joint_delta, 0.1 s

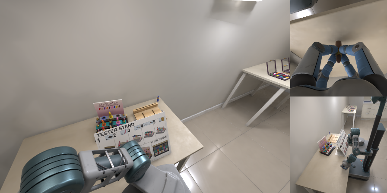R joints -36 -66 34 104 32 48 48, 251 461 63, 38 -10 -92, 80 53 27, 12, tips 0 -16 157, 15 0 157, 0 15 157, -16 0 157. Torso joints 575. Base. Camera 17 127 759, 70 -33 -63, -43 -90 0

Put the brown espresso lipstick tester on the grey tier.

R536496447534505505461488t500505498i492500496m500490495r509500495
